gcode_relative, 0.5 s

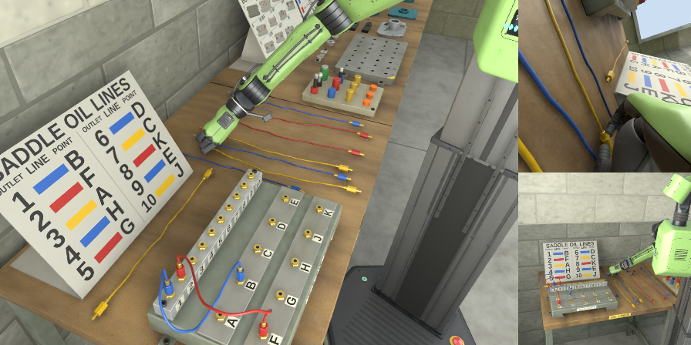R 304 -619 0, 20 -57 -80, 95 32 1, 4, tips 18 33 105, 18 61 107, 6 43 72, -10 40 64. Base. Camera 883 109 706, -56 -50 -65, -68 73 3

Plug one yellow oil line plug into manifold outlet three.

G91 G1 X2.7 Y0.4 Z1.9 A-11.5 B-4.1 C18.4 S2.3
M100 (middle) 0.1 0.1 -2.4
M100 (ring) 0.0 1.0 -2.4
